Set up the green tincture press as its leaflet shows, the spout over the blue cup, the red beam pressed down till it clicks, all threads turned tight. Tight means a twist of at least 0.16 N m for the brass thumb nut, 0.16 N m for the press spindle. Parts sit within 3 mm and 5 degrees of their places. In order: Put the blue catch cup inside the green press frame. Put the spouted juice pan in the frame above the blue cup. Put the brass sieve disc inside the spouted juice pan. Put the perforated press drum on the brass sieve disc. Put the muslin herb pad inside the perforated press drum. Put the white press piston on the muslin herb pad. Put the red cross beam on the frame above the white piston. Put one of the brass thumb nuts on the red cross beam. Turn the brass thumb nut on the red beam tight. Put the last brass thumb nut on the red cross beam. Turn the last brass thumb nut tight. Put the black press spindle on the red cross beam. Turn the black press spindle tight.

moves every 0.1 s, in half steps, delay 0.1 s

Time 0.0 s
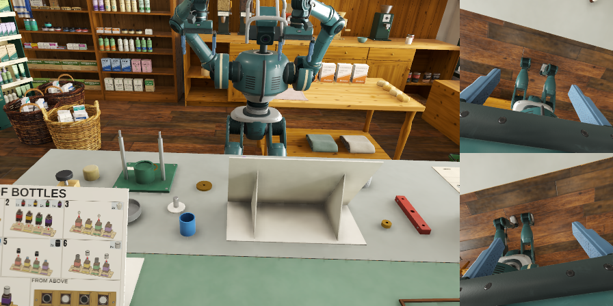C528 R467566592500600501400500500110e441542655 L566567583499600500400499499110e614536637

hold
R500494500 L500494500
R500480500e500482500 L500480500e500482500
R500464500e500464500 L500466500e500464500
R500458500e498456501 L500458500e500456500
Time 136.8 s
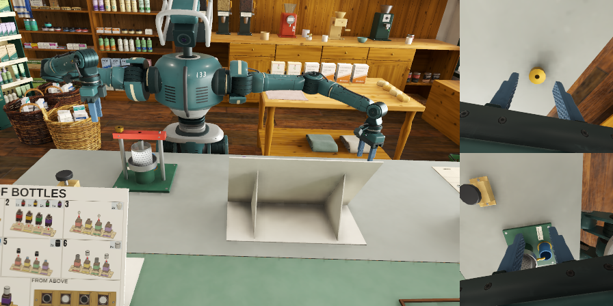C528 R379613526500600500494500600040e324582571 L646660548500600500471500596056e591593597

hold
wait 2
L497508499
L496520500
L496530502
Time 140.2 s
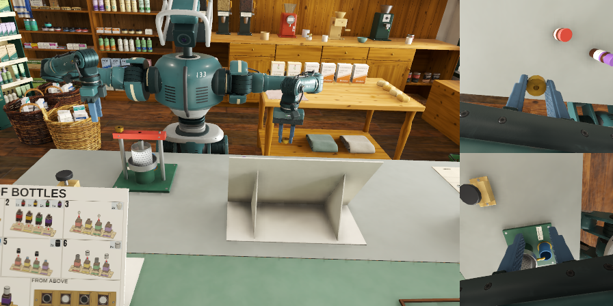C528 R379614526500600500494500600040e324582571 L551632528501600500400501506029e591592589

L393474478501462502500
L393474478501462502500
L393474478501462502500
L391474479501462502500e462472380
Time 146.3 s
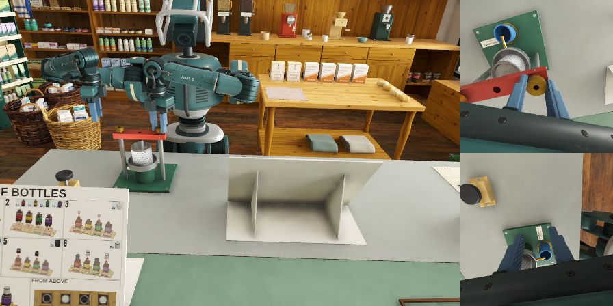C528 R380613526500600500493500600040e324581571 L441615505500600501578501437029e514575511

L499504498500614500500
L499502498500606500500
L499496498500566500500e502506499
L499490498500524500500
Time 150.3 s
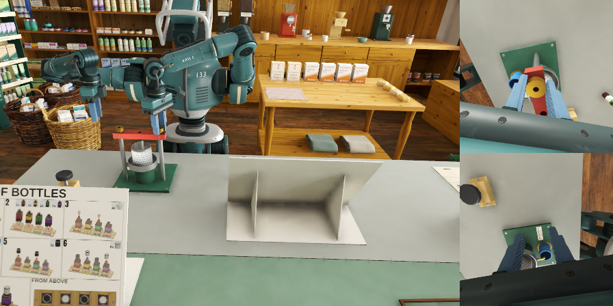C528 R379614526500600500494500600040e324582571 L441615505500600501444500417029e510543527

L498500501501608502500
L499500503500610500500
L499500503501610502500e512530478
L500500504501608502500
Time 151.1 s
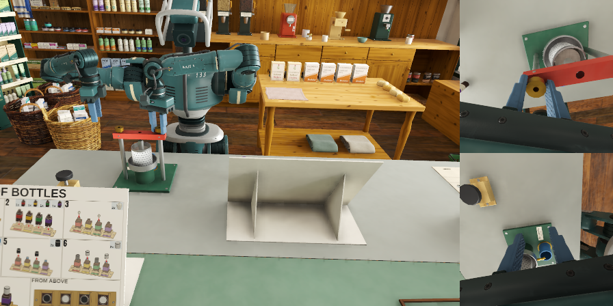C528 R379614526500600500494500600040e324581571 L440616505500600500419500559029e514555519

L504498503502608499500e505526488
L504498503502608499500
L505498502502608499500e504524489
L505498502500610500500
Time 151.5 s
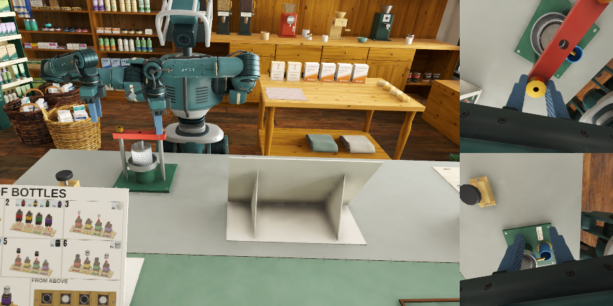C528 R379614526500600500494500600040e324582571 L440616505499600501486499599029e514561516

L504498500500610500500e504522491
L504498500502608499500
L504498498500608500500e501518493
L505498497500608500500
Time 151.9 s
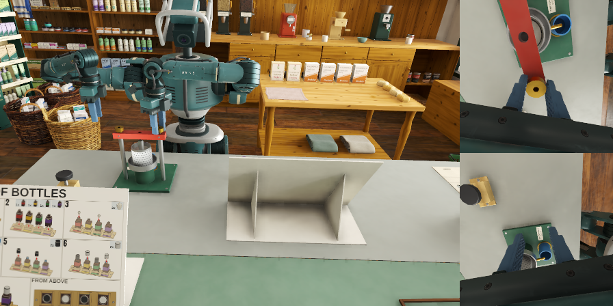C528 R379613526500600500494500600040e324582571 L440616505499600501562500579029e515566514

L505498497500608500500
L503498496500608500500e499518494
L503498496500610500500
L502498495498610501500
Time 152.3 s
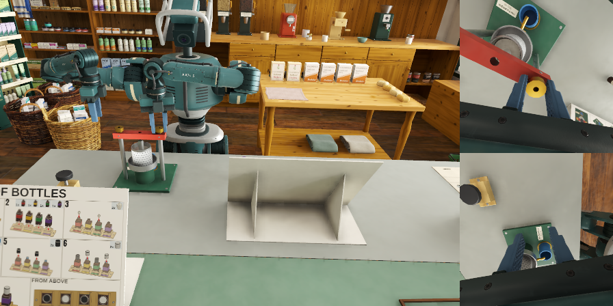C528 R379613526500600500493500600040e324581571 L441616505500600501600500510029e515570513

L502498495498608501500e498514496
L500498496498608501500
L500498496498608501500
L498496496498608501500e498514496
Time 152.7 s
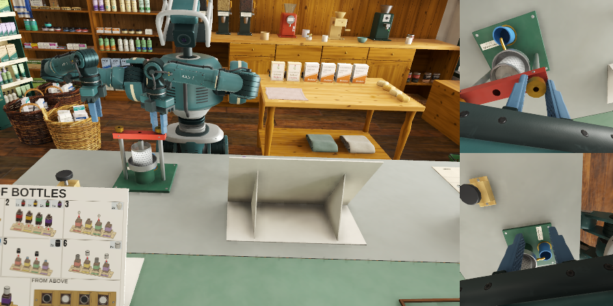C528 R379613526500600500493500600040e324582571 L441616505500600501576501435029e514574512

L498496496498608501500
L496496497501602502500
L496496497501564502500e497504499
L496496497499524503500
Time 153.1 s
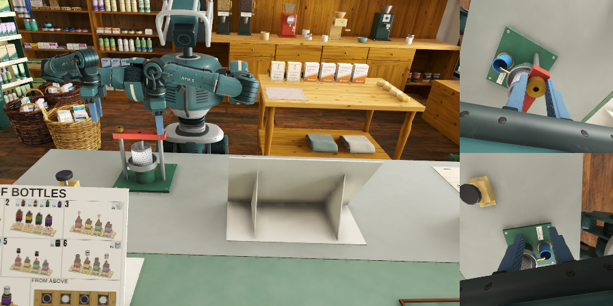C528 R380613526500600500493500600040e324582571 L441616505500600501519501402029e514577511

hold
hold
L495496498500476500511
L496496500500450500500
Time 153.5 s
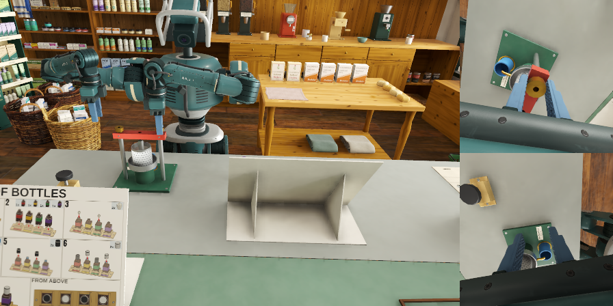C528 R380613526500600500494500600040e324582571 L441616505500600501523501403031e513576511

L497498499499422503500
L502502499498400501500e506486504
L502500499500390500500
L500498500500388500500
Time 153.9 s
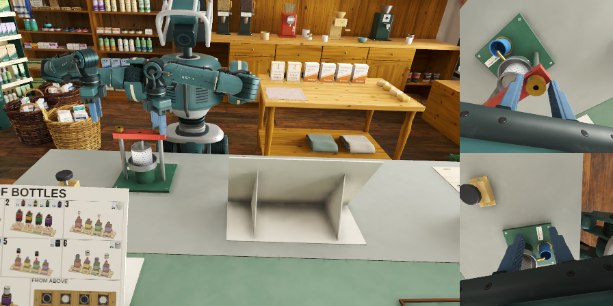C528 R379614526500600500494500600040e324582571 L441616505500600501579501439040e514574512

L500500500500388500500e503478505
L500502500500388500500
L500500500500388500500
L500500500500388500500e501480506
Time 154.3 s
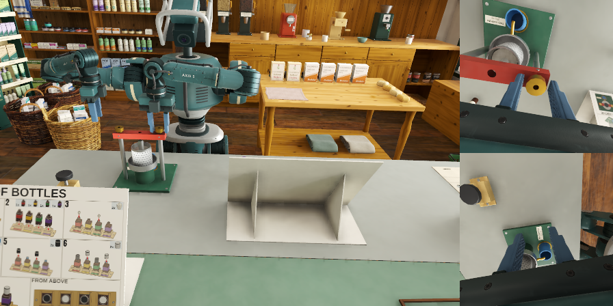C528 R379613526500600500494500600040e324582571 L441616505500600501599500517040e515570513

L500500500500388500500
L500500500500388500500
L500500500500388500500e502478508
L500500500500388500500
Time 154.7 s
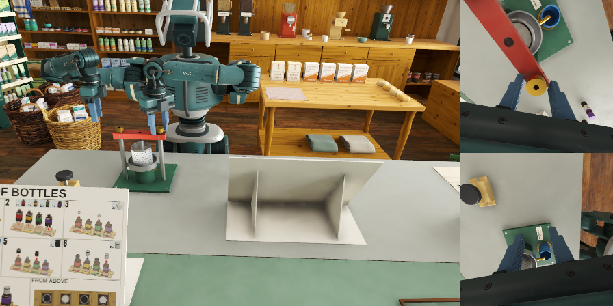C528 R379614526500600500494500600040e324582571 L441616505500600500554500584040e515565514

L500500500500388500500
L500500500500388500500e498476510
L500500500502388499500
L500500500500388500500e497472513
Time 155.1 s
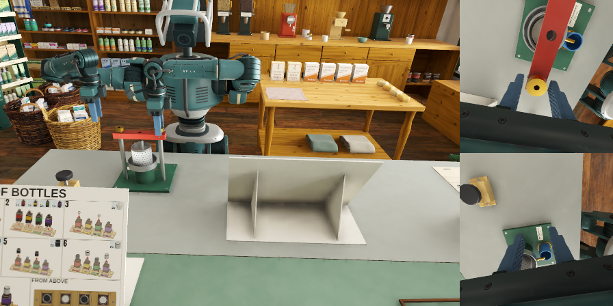C528 R379614526500600500494500600040e324582571 L441616505500600501474499597040e515561516

L500500500500388500500
L501500502500390500500e498472514
L500500500500390500500
L500500500500388500500e495470516
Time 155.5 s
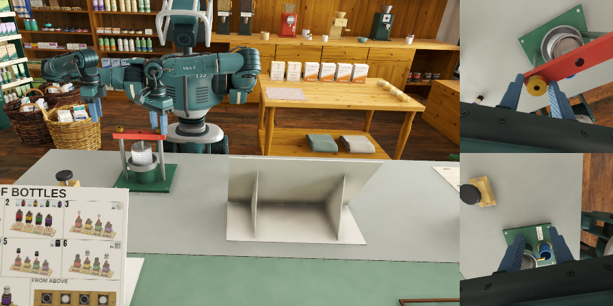C528 R379614526500600500494500600040e324582571 L441616505500600501412499547040e514555519

L500500500500388500500
L500500500500388500500e492468520
L502500499500388500500
L502500499500388500500
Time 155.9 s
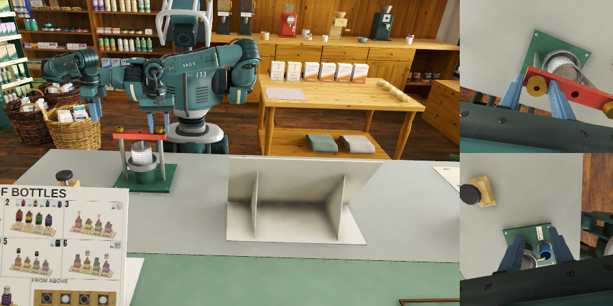C528 R379614526500600500494500600040e324582571 L441616505499600501406500467040e513548523

L500500500500388500500e488468524
L500500500499388498500
L500500500499388498500
L500500500500400500460e484472526
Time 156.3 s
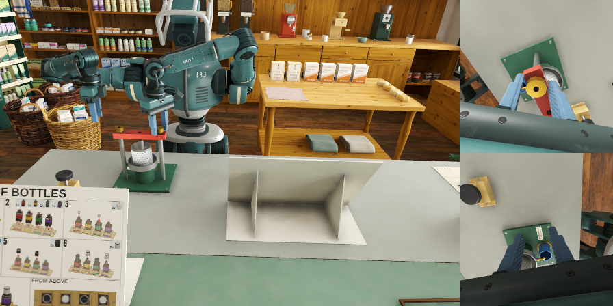C528 R379614526500600500494500600040e324582571 L441616505500600501461501408040e510542528

L500500500500456500500
L500500500500522500500
L500500500501572502500
L500500500501600502500e517528476
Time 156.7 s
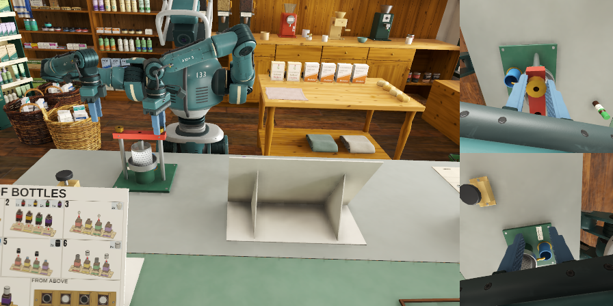C528 R379613526500600500494500600040e324582571 L441616505500600501458501409029e510542528

L500500500500612500500
L500500500500612500500
L501500502501612502500e513530478
L501500502501612502500
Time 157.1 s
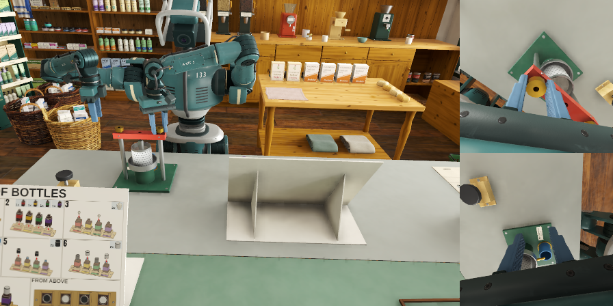C528 R379613526500600500494500600040e324582571 L441616505500600500405500469029e513549523

L501500502500612500500
L501498502500612500500e507528483
L501498502502612499500
L501498502502612499500e506526486
